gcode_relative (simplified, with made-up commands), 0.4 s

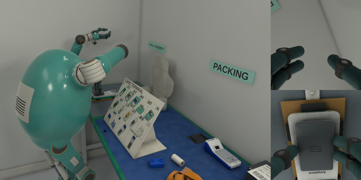R 381 164 60, 1 2 -100, 38 92 2, 49, tips 0 -34 145, 12 32 147, -12 32 146. L 568 279 491, 95 -19 23, 7 89 46, 33, tips 0 26 146, 12 -24 147, -12 -25 147. Base. Camera -538 -1080 659, 68 64 -35, 69 -72 4

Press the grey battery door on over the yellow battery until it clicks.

T1 G91 G1 X0.1 Y-0.3 Z-2.8 A0.0 B0.0 C0.0 S34.0
T2 G91 G1 X0.0 Y0.0 Z0.0 A0.0 B0.0 C0.0 S32.9
